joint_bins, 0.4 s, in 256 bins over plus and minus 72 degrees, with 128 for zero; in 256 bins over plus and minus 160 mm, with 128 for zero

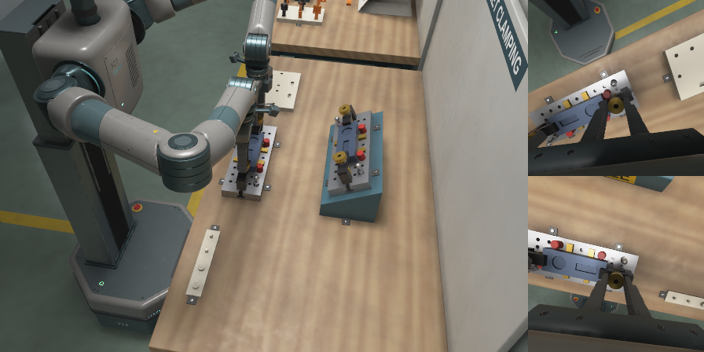R joints 100 32 -102 121 -86 80 -97, 496 -107 953, -1 0 -100, 8 -100 0, 35. L joints 107 30 -111 121 -84 72 71, 496 109 953, 0 0 -100, 28 96 0, 35. Torso joints 699. Base. Camera 720 -1078 1936, -11 68 -72, 98 17 1

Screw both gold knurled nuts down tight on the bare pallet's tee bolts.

129 128 127 128 128 127 212 0 126 128 131 128 127 131 46 0 128 128 128 128
